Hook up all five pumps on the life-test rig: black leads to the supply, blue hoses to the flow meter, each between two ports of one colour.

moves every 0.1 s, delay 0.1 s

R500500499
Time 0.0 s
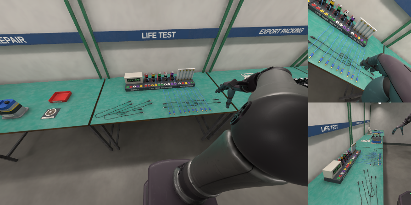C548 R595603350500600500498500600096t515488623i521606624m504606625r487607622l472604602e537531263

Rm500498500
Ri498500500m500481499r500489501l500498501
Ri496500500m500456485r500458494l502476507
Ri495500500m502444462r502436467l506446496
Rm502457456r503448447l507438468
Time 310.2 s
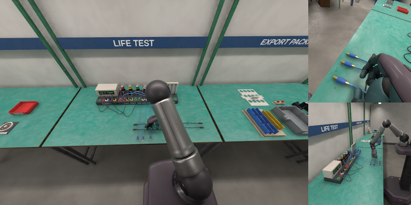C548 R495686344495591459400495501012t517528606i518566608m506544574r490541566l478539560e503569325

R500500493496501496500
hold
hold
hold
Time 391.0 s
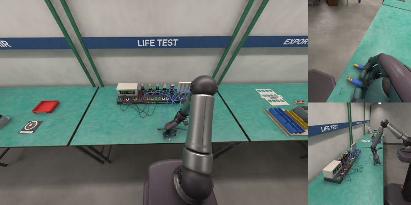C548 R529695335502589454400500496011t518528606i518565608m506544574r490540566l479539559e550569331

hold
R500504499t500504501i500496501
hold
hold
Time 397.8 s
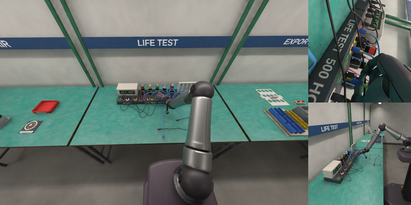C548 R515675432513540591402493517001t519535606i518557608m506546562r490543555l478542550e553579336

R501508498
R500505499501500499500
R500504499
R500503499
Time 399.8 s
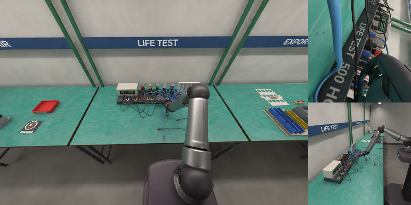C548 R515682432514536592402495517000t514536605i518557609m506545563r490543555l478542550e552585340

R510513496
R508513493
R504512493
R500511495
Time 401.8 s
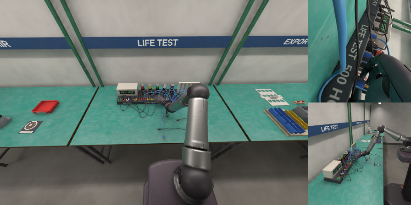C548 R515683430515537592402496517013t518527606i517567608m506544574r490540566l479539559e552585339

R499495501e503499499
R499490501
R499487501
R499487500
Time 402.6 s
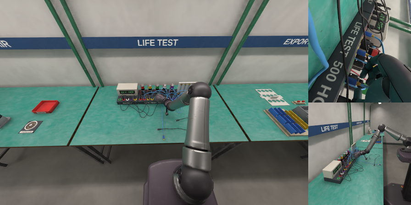C548 R514678431514537592402496517012t517528606i517566608m506544574r490540566l479539559e552582338

hold
R501496491
R501492481
R502485469
R502480462
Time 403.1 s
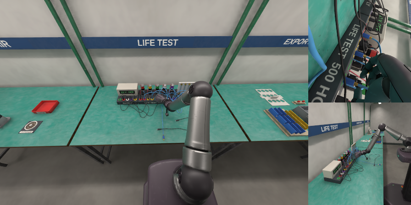C548 R514676427514537592402495517012t517528606i517566608m506544574r490540566l479539559e552580337

R502475457
R502473456
R501471458
R501471463
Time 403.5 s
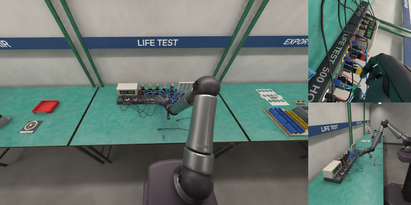C548 R515668413514537592402496517012t517528606i517566608m506544574r490540566l479539559e552569330

R501479475e502479482
hold
hold
hold
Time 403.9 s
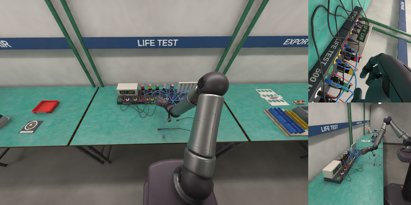C548 R515662405514537592402496517012t517528606i517566608m506544574r490540566l479539559e552560324

R500499499
hold
hold
hold
R501499499
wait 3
R501500499500500501500
R503501499499501503500
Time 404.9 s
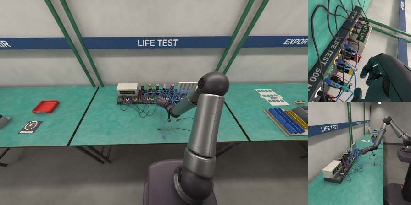C548 R515662405514537592402496517012t517528606i517566608m506544574r490540566l479539559e553560323

R506503500497501505500e499502502
R508504500496502507500e498502502
R510506500494502509500e497502503
R512508499493503511500e499504503
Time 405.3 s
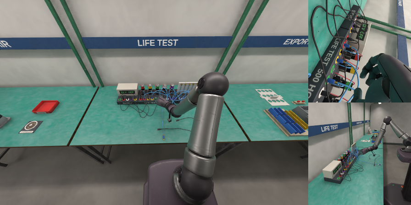C548 R517663405513541590402490519012t517528606i517566608m506544574r490540566l479539559e553560324

R516509499491503513500e501504503
R517511498489503515500e500505504
R519512497488503517500e500505505
R520513496486504519500e499506506
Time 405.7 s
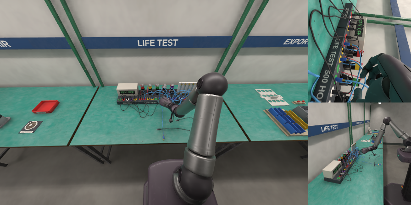C548 R522667405509552585406477524012t517528606i517566608m506544574r490540566l479539559e553562324

R522514494484504519500e499507506
R523514492483504520500e499507506
R524515490481505520500e499507506
R524515488479505521500e499508506
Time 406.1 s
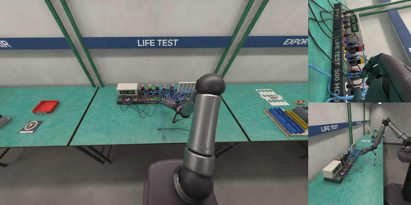C548 R529673402498568573415461534012t517528606i517566608m506544574r490540566l479539559e552564326

R525514486477506521500e499507506
R526514484476506521500e499508506
R526513482474507520500e499508506
R527512480473507519500e499508506
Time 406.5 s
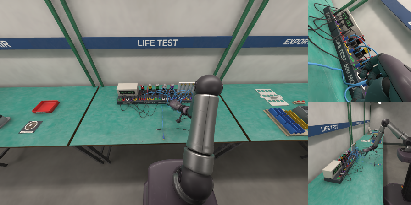C548 R537679397483583553429452552012t517528606i517566608m506544574r490540566l479539559e552566328

R527511479473508517500e498507505
R527510478473509516500e498507506
R526509478473510515500e498507505
R525506478473510514500e499506505
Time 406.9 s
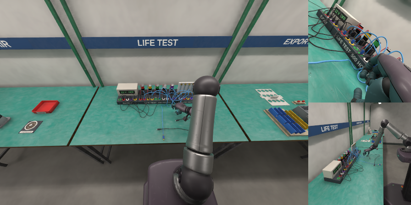C548 R545683388468591527445459573012t517528606i517566608m506544574r490540566l479539559e552569330

R524505479474510512500e499506504
R523504480475510510500e499506504
R522504481477510508500e499506504
R519502483479509507500e499505504
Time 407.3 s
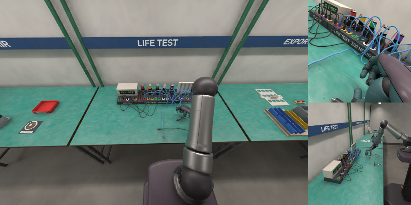C548 R553685380456590503460477589012t517528606i517566608m506544574r490540566l479539559e551571332

R517501485482508506500e499504503
R514500487485507505500e499504503
R512500489488506503500
R508500492491505502500
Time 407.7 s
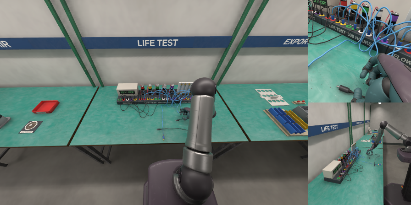C548 R559686375449586489470494595012t517528606i517566608m506544574r490540566l479539559e551573333

R505500495494503501500
hold
hold
R500499499
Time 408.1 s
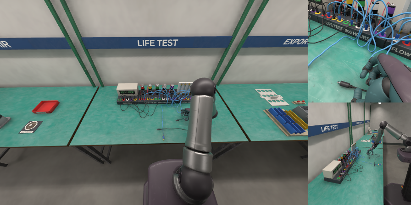C548 R560686373448584485473500596012t517528606i517566608m506544574r490540566l479539559e551573333

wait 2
R487506498501498500500
R476513497501496501500
R474524497
R483529498
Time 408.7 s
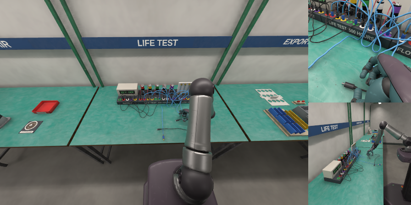C548 R555689373448584484470500596012t517528606i517566608m506544574r490540566l479539559e550574334

R492529499500499500500
R497523499
R499513499
hold
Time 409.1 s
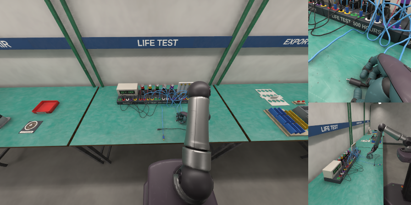C548 R552698372448584483469499595012t518528606i517566607m506544574r490540566l479539559e550580337

R500504499t500504500i501495500
Rt500504501
hold
Ri500495500
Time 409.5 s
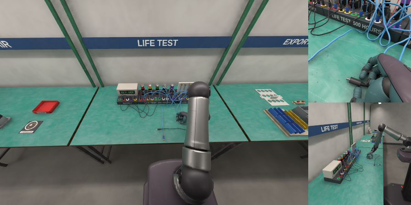C548 R552698373448584484469499595009t518529606i518562607m506544574r490540566l479539559e551581338

Rt499503500i500496500
Rt499504500i500496500
Rt498499500i500495500
hold
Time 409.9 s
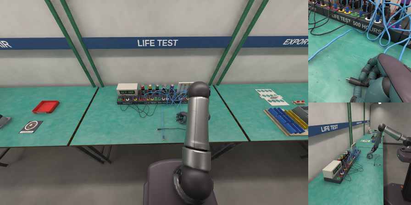C548 R553698373448584484469499595006t519531606i518559607m506544574r490540566l479539559e551581338

Rt499498500i501496500
Ri501496500
Ri501496500
Rt499503500i500498499
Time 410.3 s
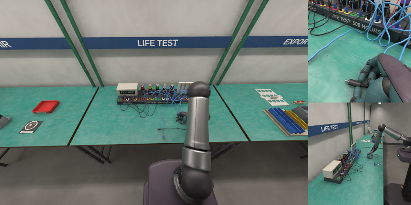C548 R552698373448584484469499595005t519530606i519555608m507544574r490540565l479539559e551581338

Rt500509497i501494496m500500497r500501498l500500498
Rt500514495i502489493r500500497
Rt500514494i502487493m500500497r500500497l501500497
Rt500514493m500500497r500500497
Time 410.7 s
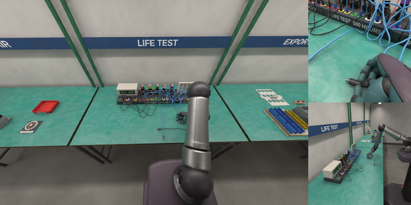C548 R552698373448584484469499595002t519533606i519555607m507544571r490541564l479540557e551581338

Rm500500497r500500497l501501498
Ri502487492m500500497l500500498
Rm500500497r500500497l500500498
hold
R499502498m500500497r500501497l500501498
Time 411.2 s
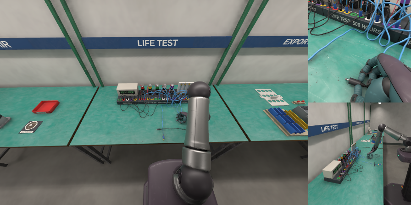C548 R553698373448584484469499595001t519534606i520555608m507544567r490540560l479540554e551581338

R499497498
R499489498m500500497r500501498l500501498
R499477498
R500465498t500508495i502489494m500501498r500501498l500501498
R500456498t499505497i500493496
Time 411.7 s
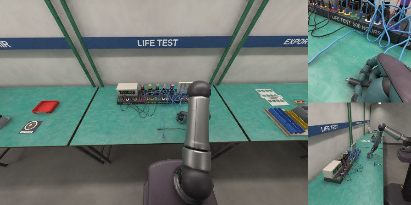C548 R552695372448584483469500595001t519534606i519555608m507544564r490541557l478541552e550578336

R500453499r500501499
R500465499r500501499
Ri502492496
hold
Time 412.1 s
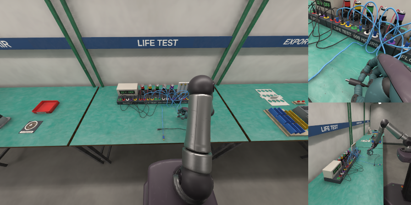C548 R552680372448584484469499595002t518534606i518556608m507545563r490542556l478542551e546568331

hold
R500499499
R500499499
R498496501501498497500
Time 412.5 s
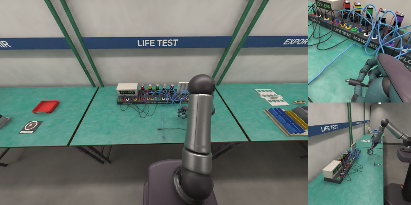C548 R552679372448584483469500595002t518534606i520556608m507545563r490543556l478542550e546567330

R495489504504494492500
R491483507506491487500
R488481508508489484500
R485482509509488483500
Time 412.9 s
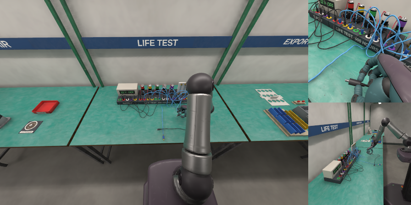C548 R551676374455588484464499593002t518534606i520556608m507545563r490543556l478542550e542563328

R483483509509488483500
R482484510510488484500
R481486510510488484500
R480488511511487485500
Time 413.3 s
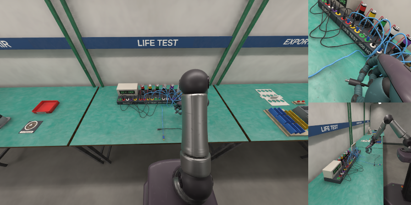C548 R547671377476596488451498587002t518534606i520556608m507545563r490543556l478542550e533556322

R478490511512487485500t500504497
R477491511512488486500
R476492512513488487500
R476493513513488487500
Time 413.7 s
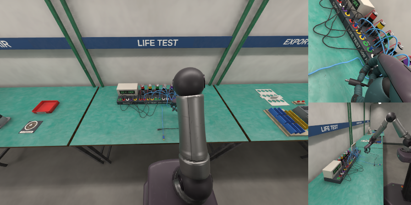C548 R540667382496600500437497578002t519534606i520556608m507545563r490543556l478542550e526552316

R476495513514488488500
R476497514514488488500
R475498514515488489500
R475499516516488489500
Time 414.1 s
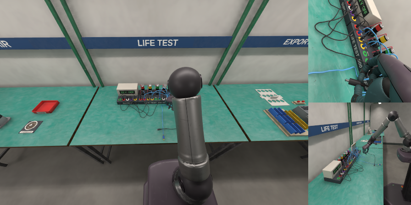C548 R532666388510598516426496567002t519534606i520556608m507545563r490543556l478542550e522549312

R475500517516488490500
R476501518516488490500e484507503
R477502518517488491500
R478503519517488491500
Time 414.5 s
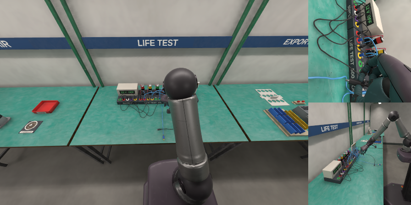C548 R524665395518592536417495555002t519534606i520556608m507545563r490543556l478542550e518550312

R479503521518488492500
R480504522518488493500t501504497
R480505523518487494500
R482506524518487494500
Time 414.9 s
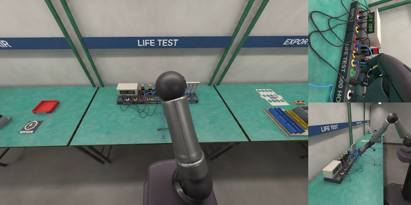C548 R516666403520580556409494541002t519534606i520556608m507545563r490543556l478542550e511555315

R483507525519487495500
R486508526519488496500
R488509528519488497500
R490509530519488497500
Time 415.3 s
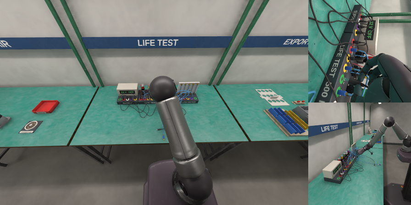C548 R509668413515564575403493525002t520534606i520556608m507545563r490543556l478542550e506564322

R492510531519488498500
R494509530516489499500t500505498i501491495
R496508528511493500500t499504498i500492495
R498506523506496500500
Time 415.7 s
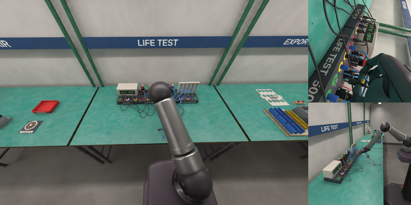C548 R506671425505546589401493510002t520534606i520556608m507545563r490543556l478542550e506576331

hold
hold
R501499500t499506497i502492496
hold
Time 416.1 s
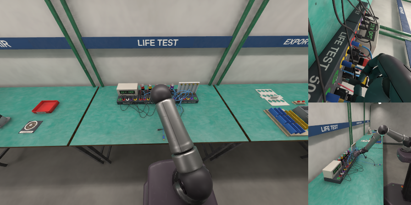C548 R505673431502541591400492506002t520533607i519555608m507545563r490543556l478542550e507582334

hold
hold
hold
R501500499
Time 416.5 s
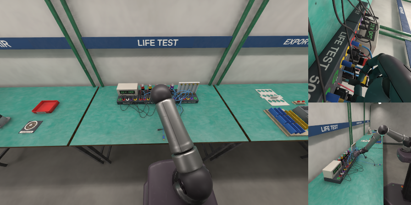C548 R505673431502541591400492506002t519534607i520556609m507545563r490543556l478542550e507582334

hold
hold
hold
R502506499
R502512498501500500500
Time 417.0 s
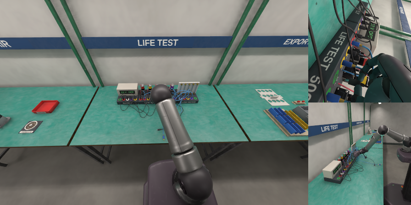C548 R505673431502541591400492506002t519534607i520556609m507545563r490543556l478542550e507582334

R502514498502500499500
R501510498
R500506499
R500504499501500500500
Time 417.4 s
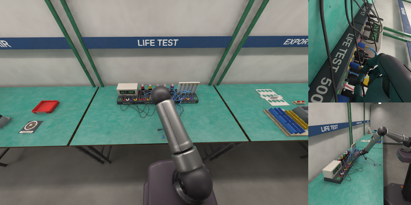C548 R505678430503540592400493506002t519534607i520556609m507545563r490543556l478542550e507585336

R501503499
R501502499
R501502499
R502502498t500508496i501490495
